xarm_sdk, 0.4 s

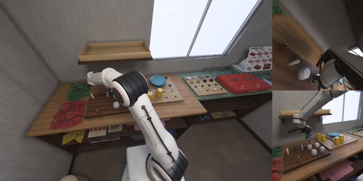R 680 257 972, -3 -35 -93, 98 -21 4, 21, tips 21 36 176, 21 97 178, 9 61 101, -14 58 87, -31 56 80. Base. Head -8 45. Camera 23 146 1590, 70 -10 -70, -14 -99 0
arm.set_servo_cartesian([680.0, 256.8, 972.3, 177.3, 20.6, 76.8])
arm.set_gripper_position(134)
arm.move_thumb(21.2, 36.4, 176.3)
arm.move_index(21.3, 97.1, 178.3)
arm.move_middle(9.4, 61.2, 100.9)
arm.move_ring(-14.2, 57.9, 87.1)
arm.move_little(-30.8, 55.5, 80.4)
base.move(0.0, 0.0, 0.0)
head.move(-8.1, 44.7)

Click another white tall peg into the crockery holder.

arm.set_servo_cartesian([674.4, 153.8, 978.6, 177.3, 18.3, 61.6])
arm.set_gripper_position(131)
arm.move_thumb(21.4, 36.6, 176.3)
arm.move_index(20.9, 97.1, 177.5)
arm.move_middle(8.4, 62.2, 104.7)
arm.move_ring(-14.1, 57.8, 92.3)
arm.move_little(-30.6, 56.4, 83.5)
base.move(-0.1, -0.1, 0.0)
